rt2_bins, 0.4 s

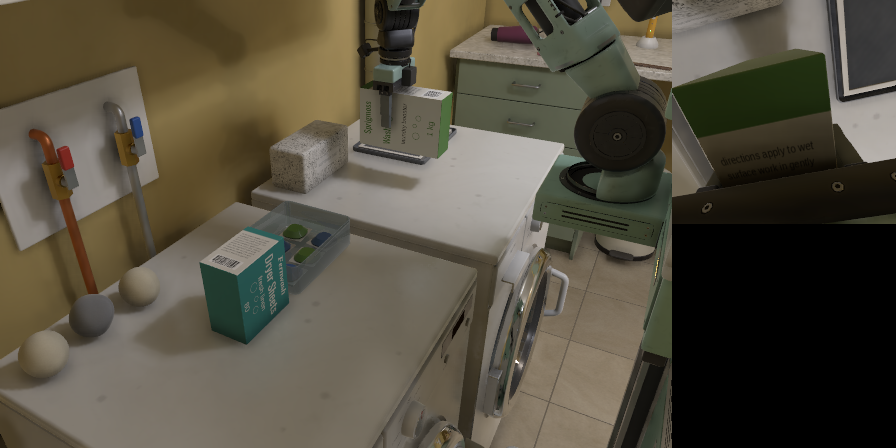R 682 -310 150, 1 0 -100, 0 -100 0, 60. Camera 177 785 591, 44 -74 -51, -86 -50 -3

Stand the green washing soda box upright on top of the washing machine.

0 128 128 131 128 128 128 135
